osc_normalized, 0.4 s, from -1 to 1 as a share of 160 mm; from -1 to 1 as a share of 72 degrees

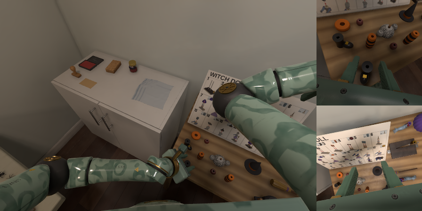R 354 -476 374, 28 -18 -94, -51 -86 1, 52. L 292 -141 60, 27 -66 -70, -92 -39 1, 43. Base. Head -3 52. Camera 124 -4 679, 61 -4 -79, -6 -100 0

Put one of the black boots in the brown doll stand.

[0.000, 0.000, 0.000, 0.000, 0.000, 0.000, 0.05, 0.004, -0.004, -0.147, 0.000, 0.000, 0.000, 0.22, 0.000, 0.000, 0.000, 0.000, 0.000]
